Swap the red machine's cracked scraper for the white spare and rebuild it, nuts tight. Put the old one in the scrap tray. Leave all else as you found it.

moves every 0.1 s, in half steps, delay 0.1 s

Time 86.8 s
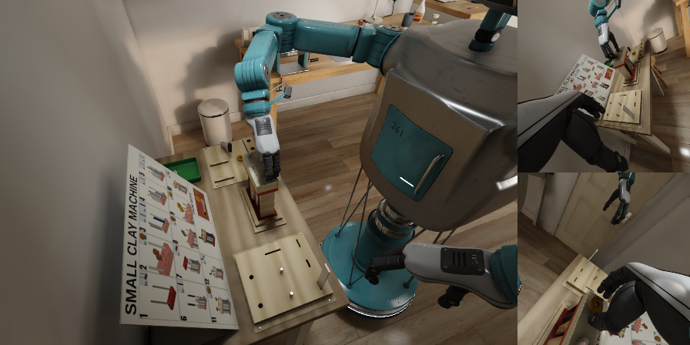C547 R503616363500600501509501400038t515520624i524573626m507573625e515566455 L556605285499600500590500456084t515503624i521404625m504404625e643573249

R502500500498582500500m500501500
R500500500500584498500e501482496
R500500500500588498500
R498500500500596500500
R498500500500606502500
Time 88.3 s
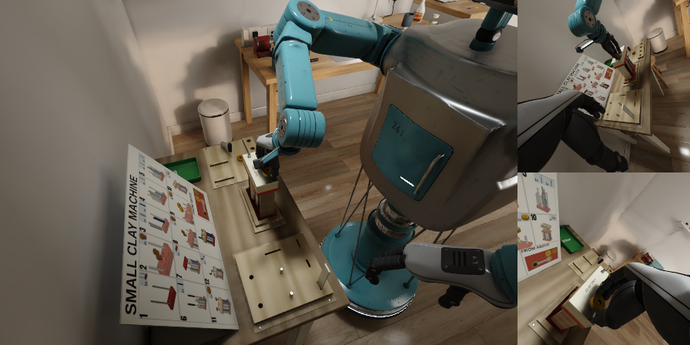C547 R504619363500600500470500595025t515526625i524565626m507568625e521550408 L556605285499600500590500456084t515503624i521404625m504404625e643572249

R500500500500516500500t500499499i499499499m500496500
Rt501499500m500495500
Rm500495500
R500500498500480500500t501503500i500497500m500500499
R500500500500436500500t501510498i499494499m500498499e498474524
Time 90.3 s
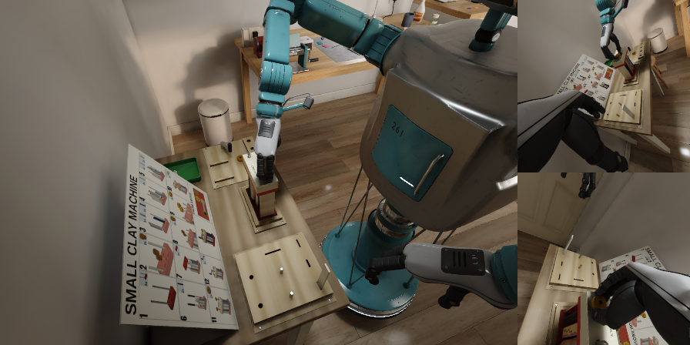C547 R503618363500600500476500403020t513528624i525563625m507564625e519546454 L556604285499600500590500456084t515503624i521404625m504404625e643572249

R502500500500430500500
R500500500500418500500
R500500500500406502500
R500500500500396502500t504515496
R500500498500386500500
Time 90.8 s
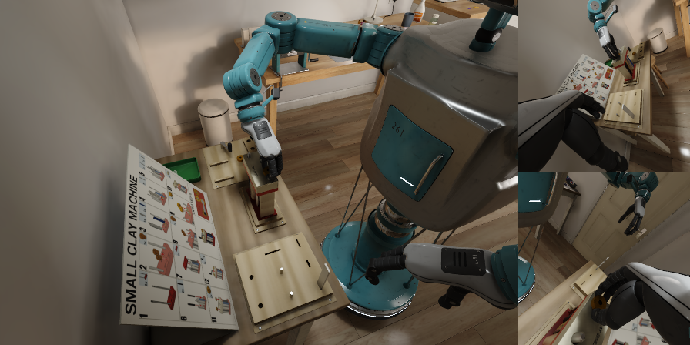C547 R503618363500600500548500412019t513528624i525563625m507564625e514565451 L556605285499600500590500456084t515503624i521404625m504404625e643572249

R500500498500380500500e495514382
R500500500500380502500
R502498500500410502500
R502500500502458500500
hold
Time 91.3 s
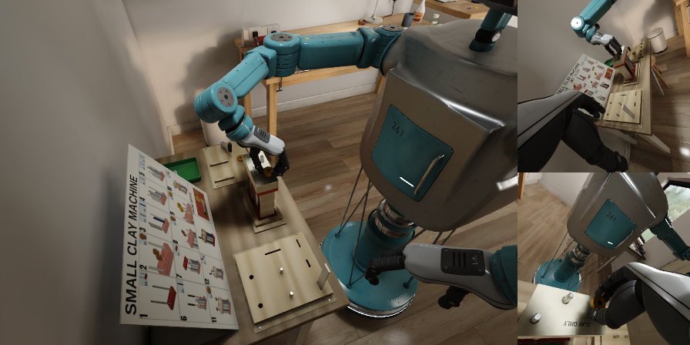C547 R504618363502600499599498487020t516528624i525563625m507562624e513570424 L556605285500600500590500456084t515503624i521404625m504404625e643572249

hold
hold
R500496500501500502500
R500492500
R500490500t500516496
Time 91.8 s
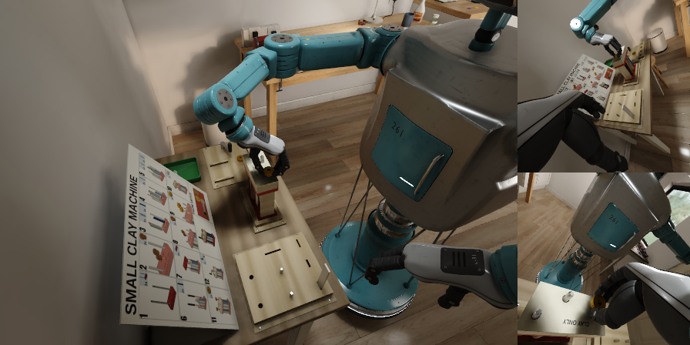C547 R504618363502600499599498489020t516528624i525563625m507562624e513570422 L556605285499600500590500456084t515503624i521404625m504404625e643572249

R500488500
R500488500
R500488500
R500492502
hold
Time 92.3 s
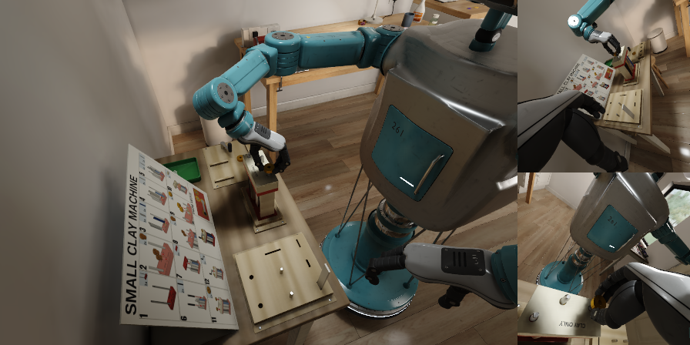C547 R504615363501600500599499488020t514528624i525563625m507563624e513569422 L556605285499600500590500456084t515503624i521404625m504404625e643572249

hold
R498498500
R497484503
R495468511500504502500e499478514
R486468532500528502500e493476554
R477478554500556500500e492486597
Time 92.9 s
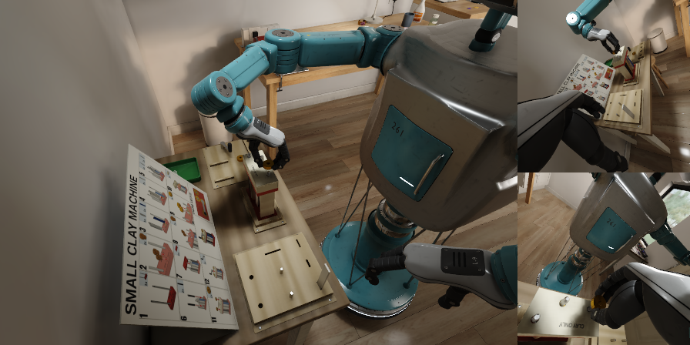C547 R503612364500600500599500487020t514528624i525563625m507563624e513566423 L556605285499600500590500456084t515503624i521404625m504404625e643572249

R469488571500572500500e498494623
R466496576498574500500e507500627
R468500577498574500500t503516495m499494498e518502623
R468504575500576498500e528502616
R469514569500576500500e535502605
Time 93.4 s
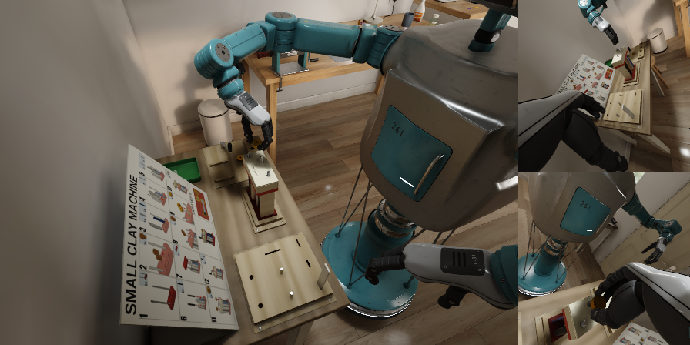C547 R495609382500600499574500432019t514528624i525563625m507563625e514565453 L556605285499600500590500456084t515503624i521404625m504404625e643572249

R474530560500576500500
R479548546500576500500
R483566537500574500500
R484574531500574500500
R487576530498576500500
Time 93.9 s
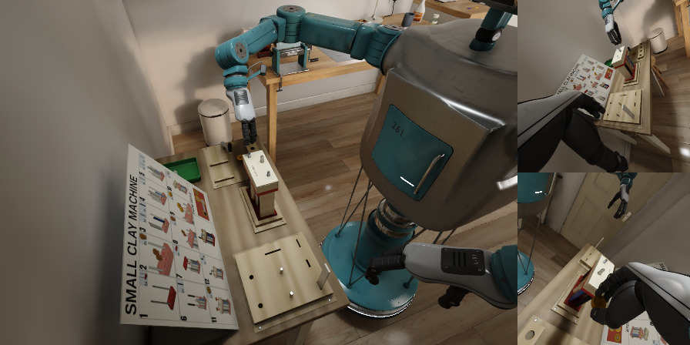C547 R489619396499600500512500401019t515529624i525563625m506563625e524568477 L556605285499600500590500456084t515503624i521404625m504404625e643572249

R487578528498576500500e528508537
R487578528500576500500
R487576528500576500500
R487578528500576500500t501515496i498491497
R488574524500568500500
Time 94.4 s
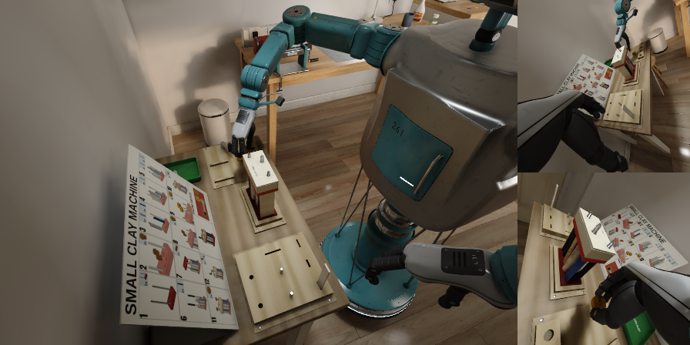C547 R485640404500600501445500416019t515529624i525563625m506563625e531572486 L556605285499600500590500456084t515503624i521404625m504404625e643572249

R488568518500556502500
R491560510500534502500
R494554507
R497546503
R500540502t501512497i498493498m500495498
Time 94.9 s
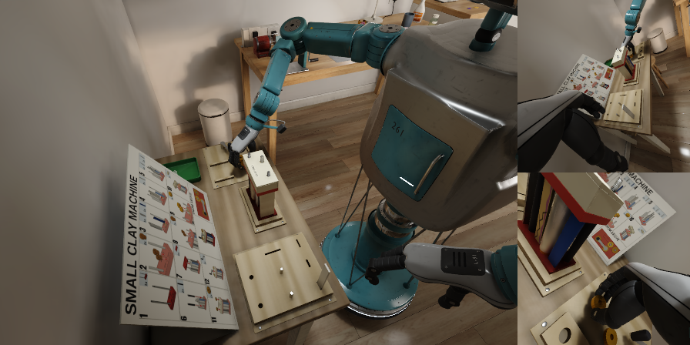C547 R483657409500600500417500445019t514528624i524563625m506563625e530580484 L556605285499600500590500456084t515503624i521404625m504404625e643572249

R500524500t500504499i499498499m500498499
Rt500499500i500501500m500501500
Rt500499500
Rt500499500i500502500m500502500
Rt500498500i500502500m500503500
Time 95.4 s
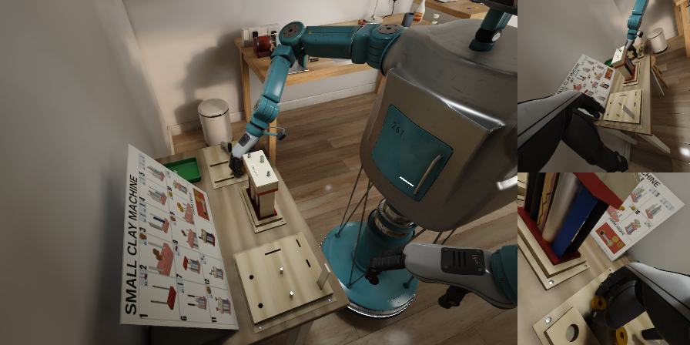C547 R483663409500600500417500445023t514526624i524564625m506564625e529583483 L556605285499600500590500456084t515503624i521404625m504404625e643572249

Rt500495500i500506500m500506500
Rt501496500
Rt501498500
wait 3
Lm500501500
Lt500502500i498497500m500512499
Lt500505500i496494499m501539483
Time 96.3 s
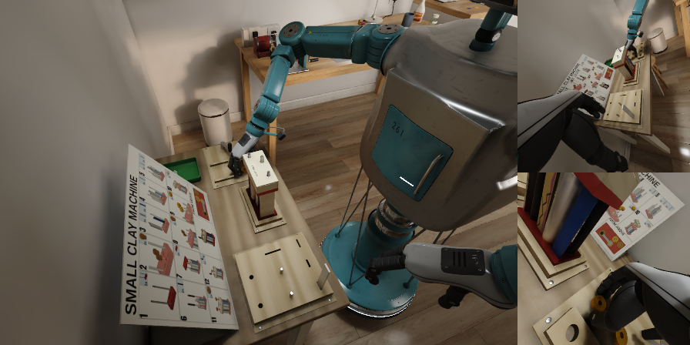C547 R483663409500600500417500445033t515522624i524571625m506571625e529583483 L556605285499600500590500456084t515503624i521404625m504404625e643572249

Lt501508499i495492498m501546464
Lt501507499i496494498m502536453
Lm501515467
Lt500502500
Lm500501495
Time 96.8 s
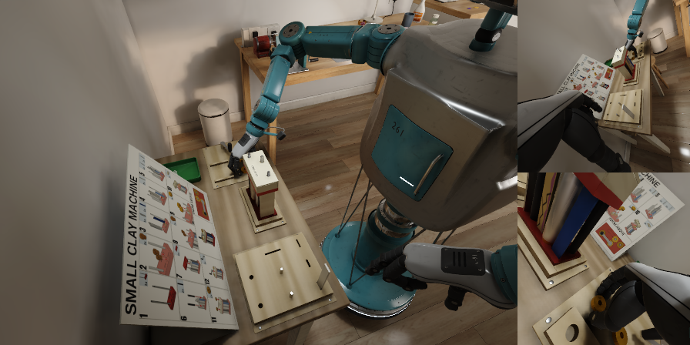C547 R483663409500600500417500445033t515522624i524571625m506571625e529583483 L556605285499600500590500456072t516512623i516395623m506456579e643572249

hold
Lm500500499
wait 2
R500478498t500499500i499501500m500502500
R501450496t500498500i499503500m500503500e502474509
R505422487500504500500t500496500i500504500m500504500e501464506
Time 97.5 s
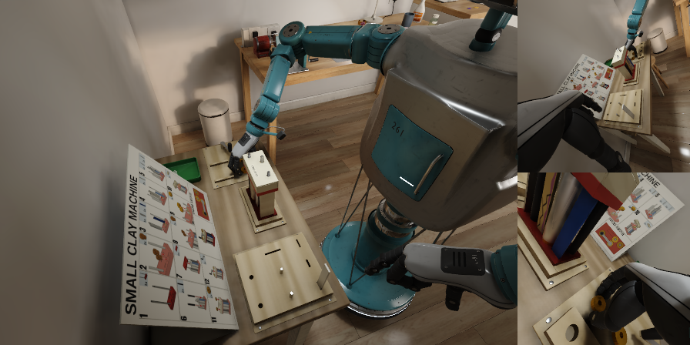C547 R483661409500600500417500445033t515522624i524571625m506571625e529582483 L556605285499600500590500456072t515512623i516395623m506456574e643572249

R510404476500510500500t500497500e498464501
R512394468500512500500t500495500i500504500m500504500e493464494
R515392464500512500500t500498500i500502500m500502500e489462487
R515390460500512500500t500495500i500505500m500505500
R515392460500512498500t500498500i500502500m500502500
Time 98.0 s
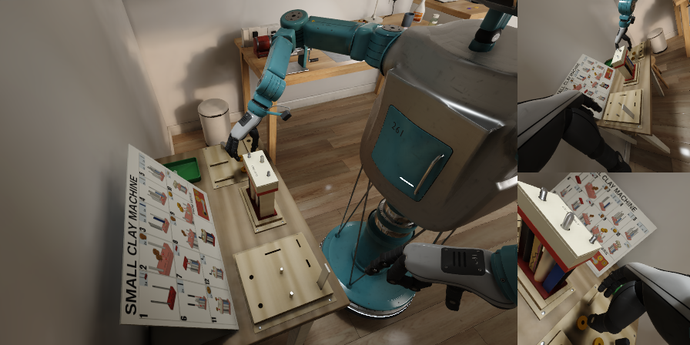C547 R485636402499600500413499451044t515517624i524576626m506576625e528572483 L556605285499600500590500456072t515512623i516395623m506456574e643572249

R516396459500512498500t500494500i500506500m500506500
R517406453500512500500t501498500i500502500m500502500
R523434436500512500500t501493500i500506500m500506500e469454433
R529462419500512500500t500498500i500502500m500502500
R533490411500512500500t500493500i500507500m500507500
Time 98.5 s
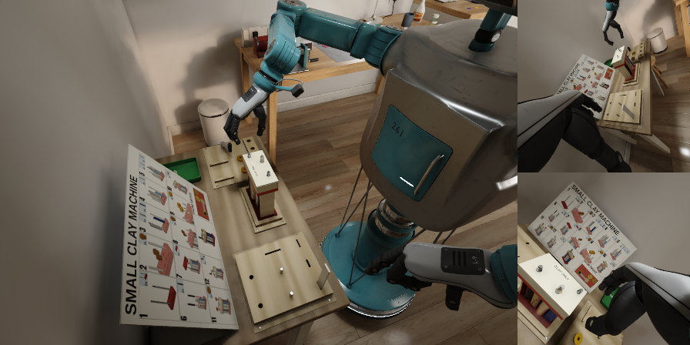C547 R490611389500600500408500462055t515512624i524582626m506582625e522561472 L556604286499600500590500456072t515512623i516395623m506456574e643572249

R530510417500510500500t500498500i500502500m500502500
R519536445500506500500t500494500i500506500m500506500
R511556472
R504570491e492532484
R500570498t500501500i500499500m500499500e495528495
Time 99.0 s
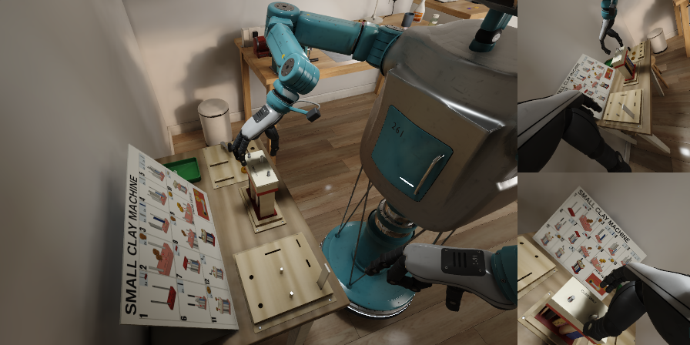C547 R497616372500600500405500469069t515505624i524589626m506589625e515561453 L556605285499600500590500456072t515512623i516395623m506456574e643572249

R500562500t500501500
R500548500t500504500m500497500
R500528502t500505500i500496500m500495500
R500510500t500505500m500495500
R500500500t500505500i500496500m500495500
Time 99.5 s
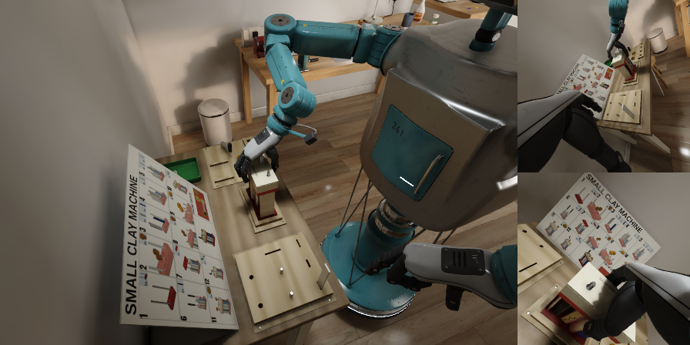C547 R497630372500600500405500468063t515508624i524587626m506586625e514568452 L556605285500600500590500456072t515512623i516395623m506456574e643572249

Rt500505500i500496500m500495500
Rt500499500i500496500m500495500
Rt500499500i500496500m501500500
Ri500495500m500501500
Ri500499500
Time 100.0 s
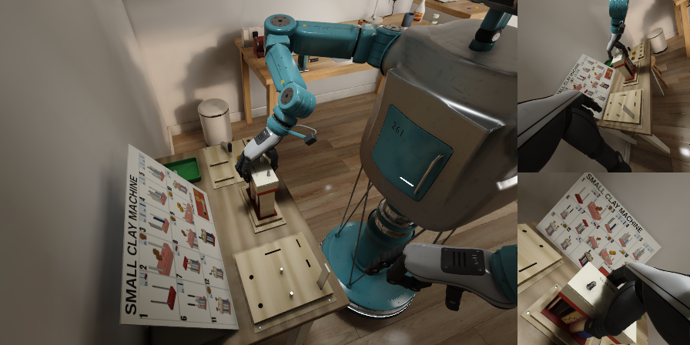C547 R497630371500600500405500468058t515509624i524582626m507582625e514568452 L556605285499600500590500456072t515512623i516395623m506456574e643572249

Rt501513499i499495499m500493499
Rt502526497i499489499m500487498
Rt502534493i499483497m500483496
hold
Rt502534493i498482497m499482496
Rt502534492
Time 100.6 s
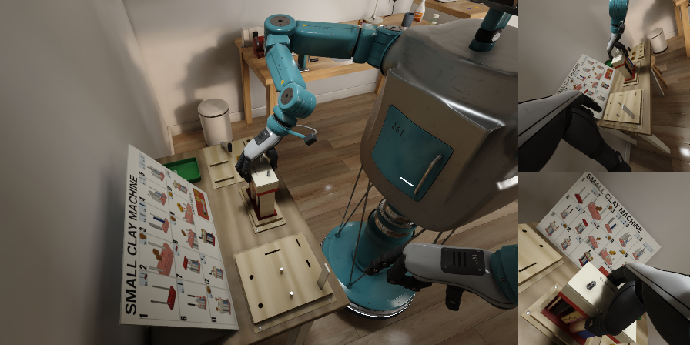C547 R497630372500600500405500468053t515512624i524580625m507581625e514568452 L556605285499600500590500456072t515512623i516395623m506456574e643572249

hold
hold
hold
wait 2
R500482500
R500466500
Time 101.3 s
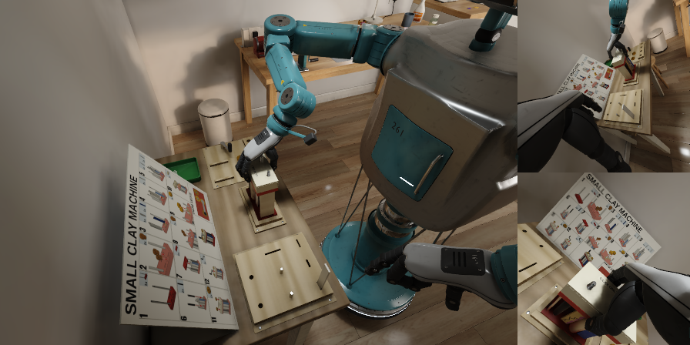C547 R497630372500600500405500468053t515512624i523580625m506580625e514568452 L556605285499600500590500456072t515512623i516395623m506456574e643572249

R500454500
R502448500
R500446500
R500450500
R500454500e504474499
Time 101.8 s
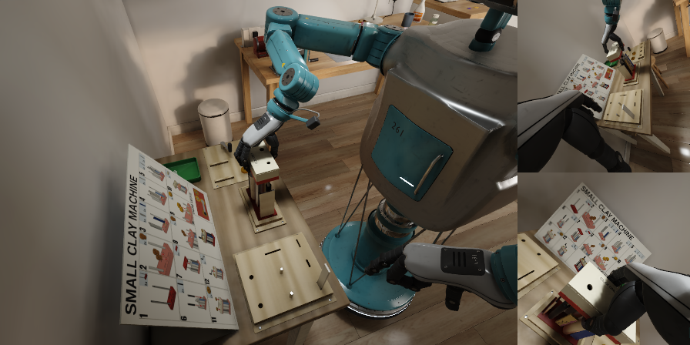C547 R497618371500600500405500468053t515512624i523580625m506580625e514563453 L556605285499600500590500456072t515512623i516395623m506456574e643572249

R500460500e504476499
R500476500e504482501
Le500504500
R500498500
hold
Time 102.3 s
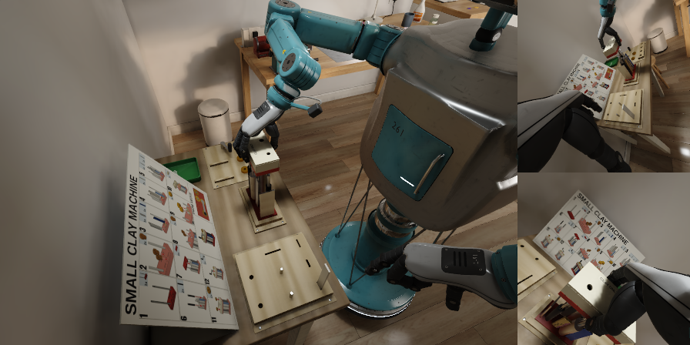C547 R497612372500600500405500468053t515512624i523580625m506580625e515559453 L556605285500600500590500456072t515512623i516395623m506456574e643573249

hold
hold
hold
hold
hold
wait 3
